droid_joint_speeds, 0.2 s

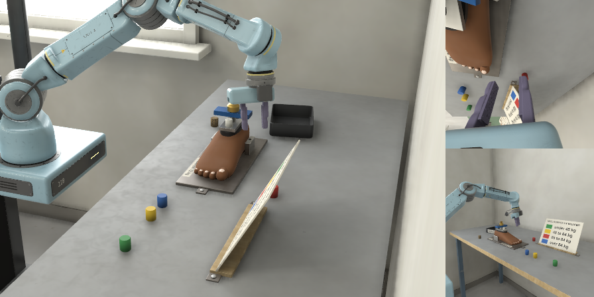R joints -25 51 -48 66 7 81 21, 708 9 130, 12 -14 -98, 88 48 3, 36. Torso joints 430. Camera 1025 -1303 667, -27 87 -41, 95 31 2

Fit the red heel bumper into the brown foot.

[0.43, 0.34, 0.18, -0.38, 0.06, -0.23, -0.35, 0.50, 0.000]
